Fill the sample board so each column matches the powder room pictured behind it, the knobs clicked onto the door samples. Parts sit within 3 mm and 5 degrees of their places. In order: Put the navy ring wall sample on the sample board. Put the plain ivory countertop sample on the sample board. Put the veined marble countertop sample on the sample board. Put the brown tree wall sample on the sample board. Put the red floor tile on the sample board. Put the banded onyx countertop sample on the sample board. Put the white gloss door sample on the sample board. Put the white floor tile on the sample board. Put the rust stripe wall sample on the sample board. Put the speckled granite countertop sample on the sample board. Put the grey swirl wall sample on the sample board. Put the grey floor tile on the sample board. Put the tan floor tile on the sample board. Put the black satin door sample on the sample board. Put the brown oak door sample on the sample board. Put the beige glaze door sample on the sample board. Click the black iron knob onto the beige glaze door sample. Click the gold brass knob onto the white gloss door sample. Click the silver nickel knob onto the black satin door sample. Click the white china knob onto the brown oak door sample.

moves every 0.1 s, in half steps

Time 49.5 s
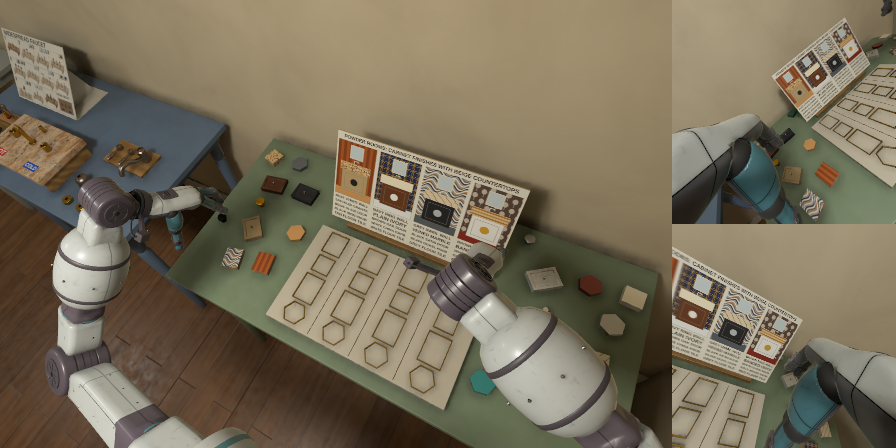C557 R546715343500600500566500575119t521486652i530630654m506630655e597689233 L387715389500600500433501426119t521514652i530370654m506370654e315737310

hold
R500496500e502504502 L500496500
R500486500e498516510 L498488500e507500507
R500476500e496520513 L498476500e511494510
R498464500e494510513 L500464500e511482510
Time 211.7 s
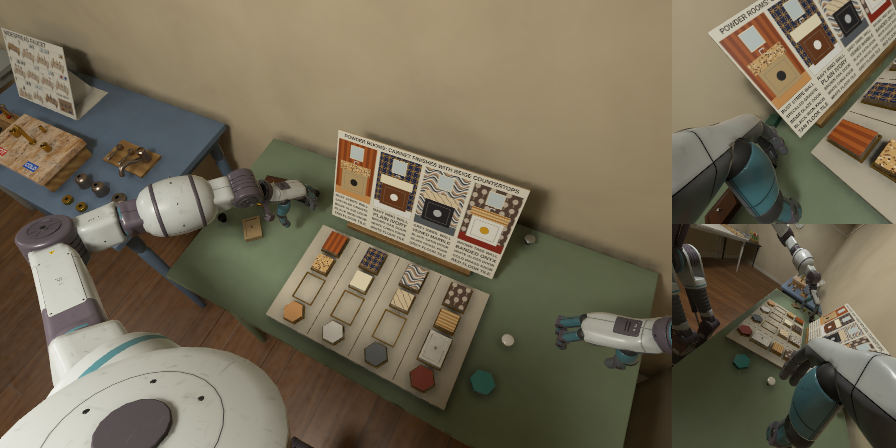C557 R604735311501600500416501554071t522512653i534603655m509603654e607664193 L440767431501600498428499431074t521489653i533395655m509395654e321684362

L504502606502472500500
L505506602504472501500e549520533
L504516588504474501500
L502522571504480503500
L501530543502488502500
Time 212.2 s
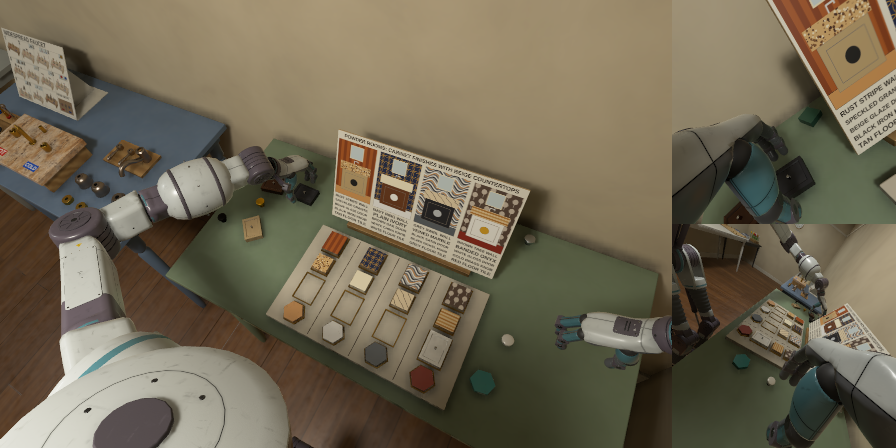C557 R604735311501600500416501554071t522512653i534603655m509603654e607664193 L441770456501600498446499416074t521489653i533395655m509395654e333690370

L501530520502494500500
L499522506
L500508500
hold
hold
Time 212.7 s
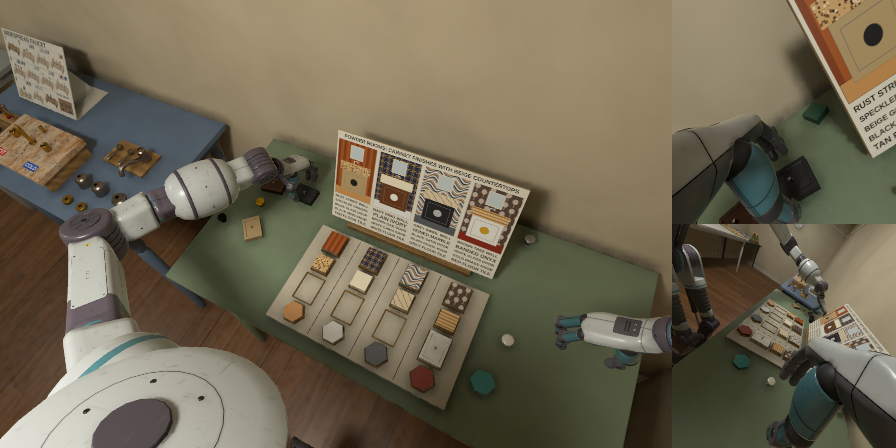C557 R604735311501600500416501554071t522512653i534603655m509603654e607664192 L441774458501600499449499414074t521489653i533395655m509395654e335693370

L500512500502500500500
L500524500
L500528498502500500500
L500524500
L500514500
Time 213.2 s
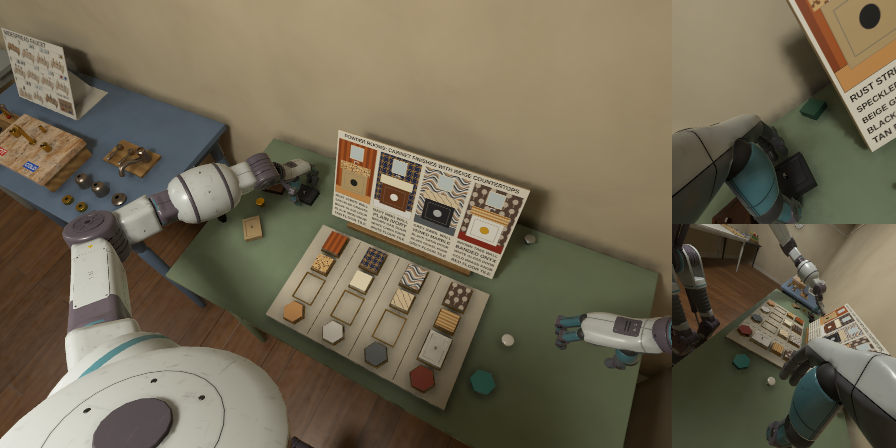C557 R604735311501600500416501554071t522512653i534603655m509603654e607664193 L441779458501600500449500414074t521489653i533395655m509395654e336695370

hold
L502500500
hold
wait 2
Lt500496500i500503500m500503500
L500502500t500493500i500507500m500507500
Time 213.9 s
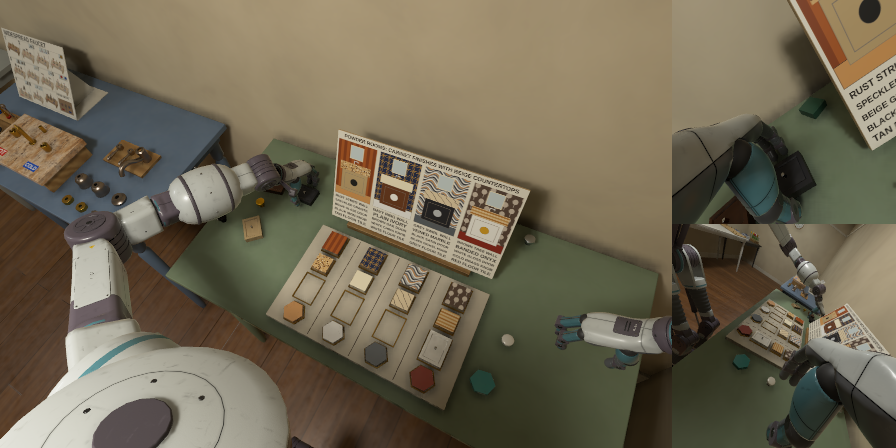C557 R604735311501600500416501554071t522512653i534603655m509603654e607664193 L441780458501600500449500414073t521488653i533395655m509395654e336695370

Lt500490500i500510500m500510500
Lt500489500i500511500m500511500
Lt500495500i500506500m500506500
Lt501493499m500502499
Lt502480497i499508499m500507498
L500498500t503468492i499514497m500513496
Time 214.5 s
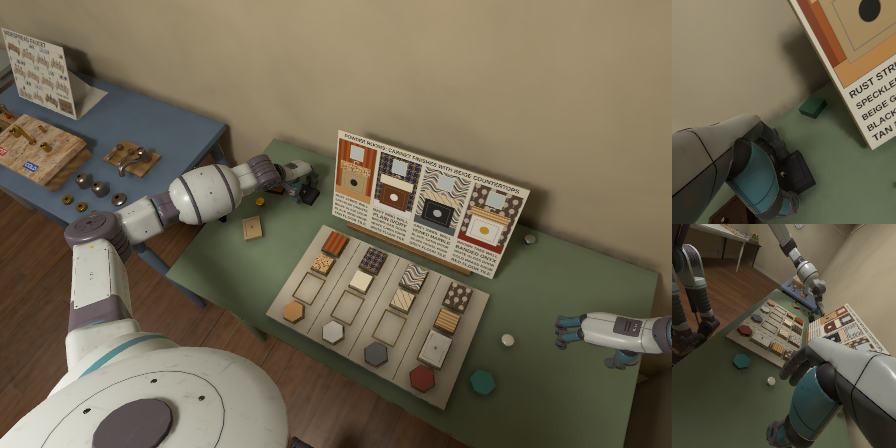C557 R604735311501600500416501554071t522512653i534603655m509603654e607664193 L441780458501600500449500414053t522478653i533405655m509405654e336695370

L500486500t502469493i499515497m500514496
L500470498t502467492i499519496m499518495
L501450494500502500500
L500436486500506500500
L503436470500510500500e475464494
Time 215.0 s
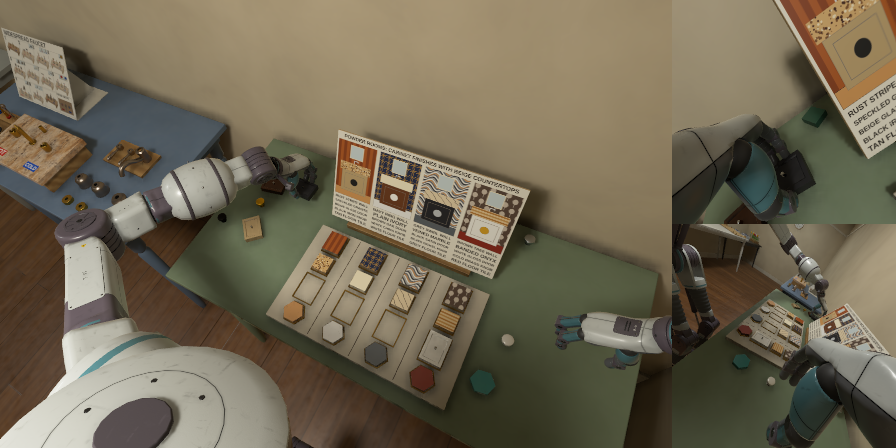C557 R604735311501600500416501554071t522512653i534603655m509603654e607664192 L441769456501600501446501416052t521478653i534406654m509406654e334692370

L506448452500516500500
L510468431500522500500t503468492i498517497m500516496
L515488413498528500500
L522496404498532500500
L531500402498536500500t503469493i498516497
